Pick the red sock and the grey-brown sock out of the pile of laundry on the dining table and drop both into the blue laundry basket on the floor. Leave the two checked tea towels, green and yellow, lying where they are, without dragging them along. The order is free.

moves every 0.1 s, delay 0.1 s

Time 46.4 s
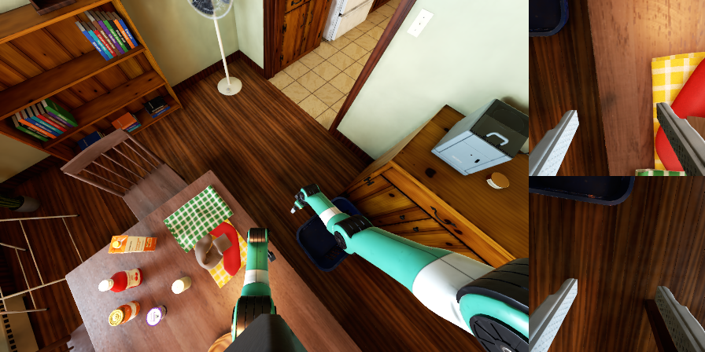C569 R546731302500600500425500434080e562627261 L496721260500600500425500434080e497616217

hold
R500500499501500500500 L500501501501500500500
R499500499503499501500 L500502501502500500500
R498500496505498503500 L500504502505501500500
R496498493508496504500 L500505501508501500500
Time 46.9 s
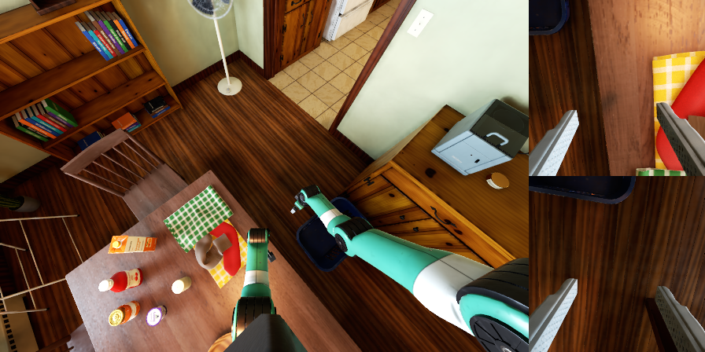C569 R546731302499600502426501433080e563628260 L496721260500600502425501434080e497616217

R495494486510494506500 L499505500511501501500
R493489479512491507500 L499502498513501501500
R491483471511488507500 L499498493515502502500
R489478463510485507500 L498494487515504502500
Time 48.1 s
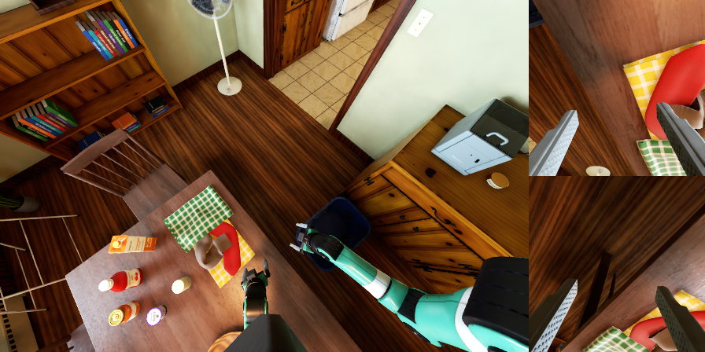C569 R536710263471594520469510406080e594626217 L492714231495593535410511458080e498631157

R497494488 L496492465499509503500
L497494475499506502500
L498497486499504501500
L499499493
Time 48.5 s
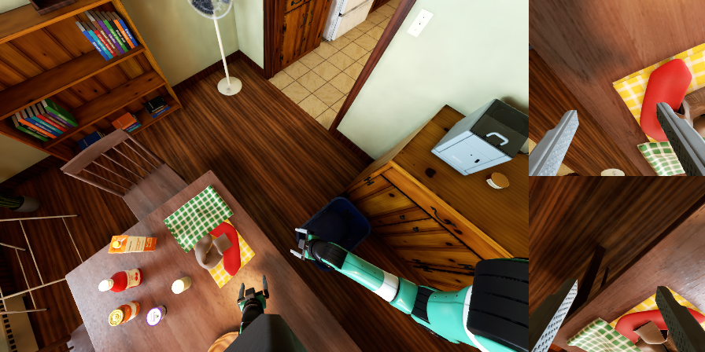C569 R535708259469593519474511404080e601624219 L491711218495594535405507468080e501627143

R500500500
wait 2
R500501500 L500501500
R500506500e499506499 L500506500e499506500
R500514500e499514499 L500514500e499514500
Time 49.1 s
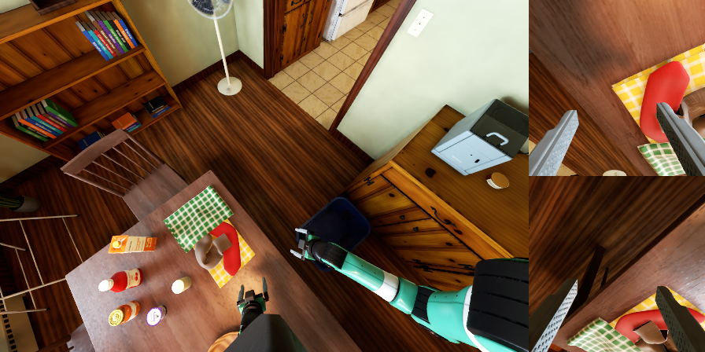C569 R535708259469593519474511404080e601624219 L491711217495594535405506469080e502627142

R500523500e499522500 L500523500e499522500
R500528500e499525500 L500528501e499525501
R500529500e498526501 L500529501e499526501
R500526500e499525500 L500527500e499525500
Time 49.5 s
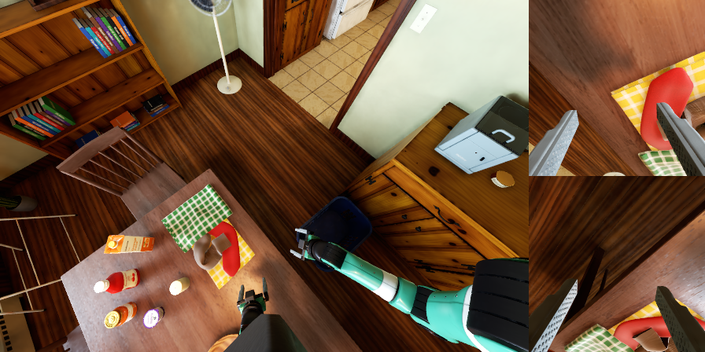C569 R535711259469593519474511404080e600626219 L491713217495594535405506469080e502628142

R500521500e501524499 L500521500e500524498
R500512500e502518498 L500512500e500518497
hold
hold
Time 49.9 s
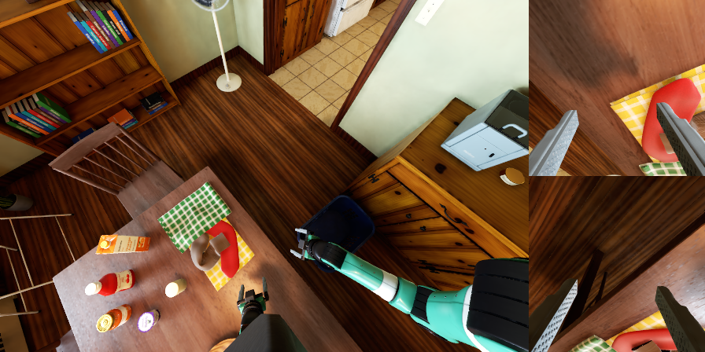C569 R535710259469593519474511404080e601625219 L491712218495594535405506469080e502628142

hold
hold
hold
B502500502
B510502509
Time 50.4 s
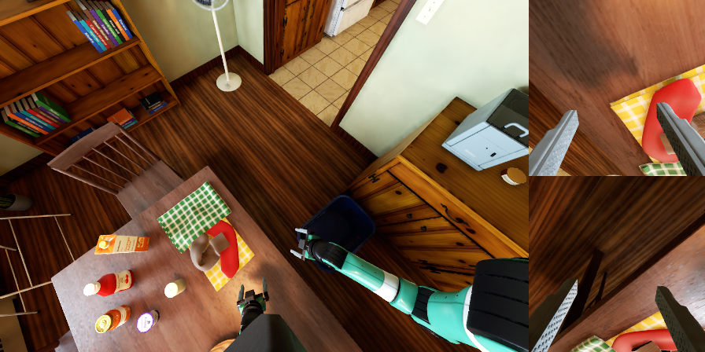C569 R535708259469593519474511404080e601624219 L491711218495594535405506469080e502627142

B522504521
B535507533
B546510543
B554512552
